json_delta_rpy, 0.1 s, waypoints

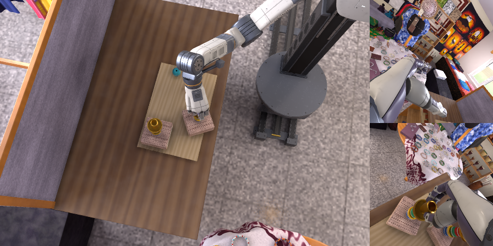R 550 -545 196, -1 -1 -100, 89 46 -1, 21, tips 14 29 124, 24 66 125, 6 65 124, -10 40 64, -21 40 58. L 585 17 552, 25 -95 -20, -97 -25 -2, 96, tips 15 12 123, 21 -106 124, 4 -106 125, -13 -107 122, -28 -104 102. Camera 947 -542 1409, -26 -4 -96, -20 98 2

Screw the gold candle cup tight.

{"right": {"position": {"x": 0.6, "y": 1.7, "z": -0.2}, "rotation": {"roll": 0.0, "pitch": 0.0, "yaw": -28.5}, "grip": 0.06, "thumb": {"thumb_x": 2.4, "thumb_y": 18.9, "thumb_z": -5.6}, "index": {"index_x": -2.0, "index_y": -10.0, "index_z": -3.0}, "middle": {"middle_x": 0.0, "middle_y": -9.0, "middle_z": -3.0}, "ring": {"ring_x": 0.0, "ring_y": 0.0, "ring_z": -3.0}, "little": {"little_x": 0.6, "little_y": 0.0, "little_z": -1.9}}, "left": {"position": {"x": 0.6, "y": 1.2, "z": -1.1}, "rotation": {"roll": -0.1, "pitch": 0.0, "yaw": 0.1}}}
